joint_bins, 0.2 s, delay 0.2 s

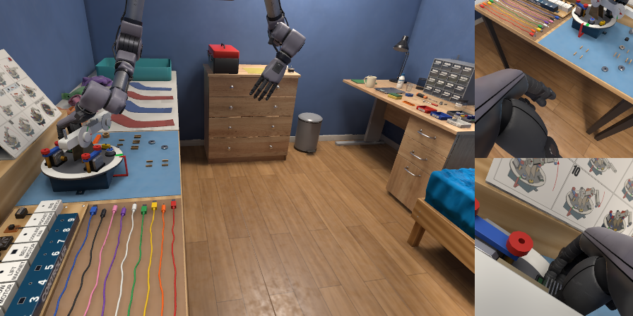R joints -1 14 67 -23 -80 117, 323 -504 94, 0 -4 -100, -36 -93 4, 16, tips 15 30 124, 22 61 126, 5 62 125, -12 43 56, -28 40 51. L joints -35 26 138 51 -86 0, 180 211 269, -53 -26 -81, -77 55 32, 96, tips 15 12 123, 26 -105 124, 5 -106 125, -16 -106 122, -40 -102 103. Torso joints 772. Base. Camera 1364 -141 568, -86 20 -46, 20 98 5

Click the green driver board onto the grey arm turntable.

128 127 125 127 130 131 2 129 129 127 128 127 127 128 128 128 128 128 128 128 128 128 128 129 128 128 129 128 255 128 128 128 128 128 128 128 128 128 128 128 128 128 128 128 128 128 128 128
